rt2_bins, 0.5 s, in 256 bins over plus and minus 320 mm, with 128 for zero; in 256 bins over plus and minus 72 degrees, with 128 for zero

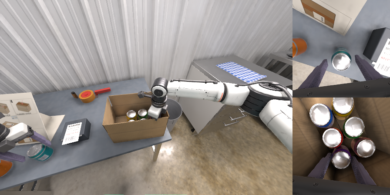R 447 -56 858, 0 0 -100, 89 -45 0, 65. L 298 538 844, 0 0 -100, 69 -73 0, 90. Base. Head 0 46. Camera 151 0 1363, 70 0 -72, 0 -100 0

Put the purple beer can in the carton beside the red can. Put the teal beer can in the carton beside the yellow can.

0 128 128 128 128 128 128 96 128 128 128 128 128 128 140 128 128 128 128 128
